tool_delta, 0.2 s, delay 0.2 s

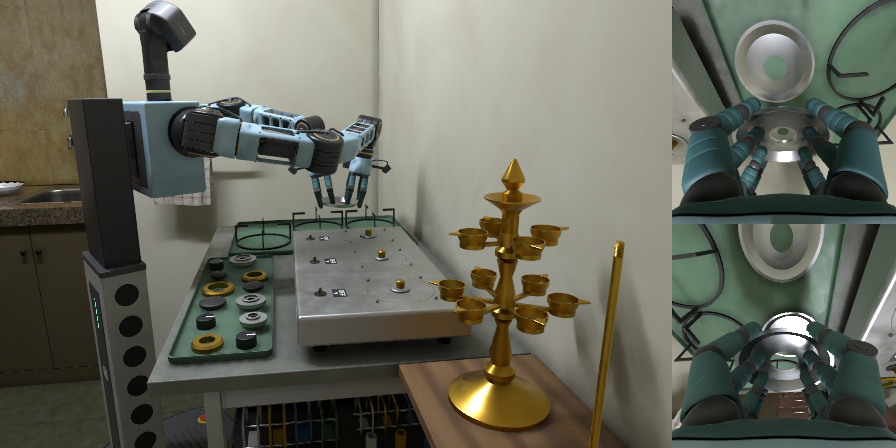R 48 305 1477, -21 98 0, 2 0 -100, 47, tips 19 -32 131, 19 31 131, -19 30 131, -19 -30 131. L -35 304 1476, 19 98 1, -3 0 100, 47, tips 18 31 131, 19 -32 131, -19 -30 131, -19 30 131. Base. Camera 1302, 0 25 97, 100 2 0

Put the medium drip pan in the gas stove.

R512510501500500499485t499505499i500497499m500501500r500499500 L484491506500498499484t499497500i500509498m500500500r500500500 B500500500
